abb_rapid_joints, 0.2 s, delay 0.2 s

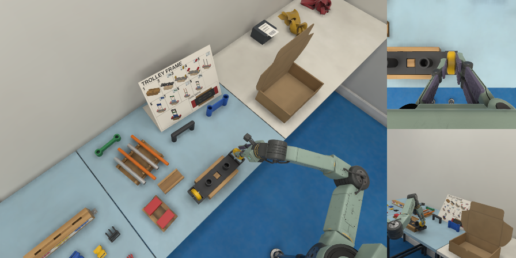R joints 80 83 -71 123 -104 89 39, 705 -148 131, 45 0 -89, 0 -100 0, 19. Torso joints 603. Base. Camera 574 311 1142, 32 -33 -89, -68 -74 3
MoveAbsJ [80.4,82.6,-71.2,122.9,-103.6,89.0,39.1], vmax, fine, tool0;
g_MoveTo 19.0;
Set_torso [602.8];
Set_base [0.0,0.0,0.0];

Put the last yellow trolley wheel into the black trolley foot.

MoveAbsJ [80.8,81.8,-72.4,123.3,-104.8,88.3,39.1], vmax, fine, tool0;
g_MoveTo 8.1;
